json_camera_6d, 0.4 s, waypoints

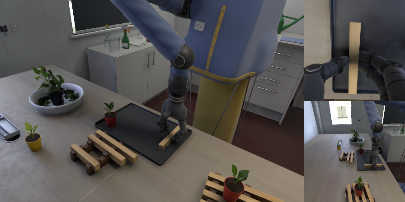R 85 148 913, -6 85 52, -80 -36 49, 20, tips 0 -23 177, 15 19 179, -15 19 179. Camera 626, 4 -86 -51
{"arm": {"position": [0.085, 0.148, 0.913], "rotation": [-0.601, 0.384, -0.701, -0.797, -0.358, 0.487], "gripper": 0.020, "thumb": [0.000, -0.023, 0.177], "index": [0.015, 0.019, 0.179], "middle": [-0.015, 0.019, 0.179]}}

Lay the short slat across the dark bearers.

{"arm": {"position": [0.086, 0.133, 0.904], "rotation": [-0.609, 0.378, -0.697, -0.790, -0.368, 0.491], "gripper": 0.001, "thumb": [0.000, 0.010, 0.161], "index": [0.015, -0.007, 0.167], "middle": [-0.015, -0.004, 0.167]}}
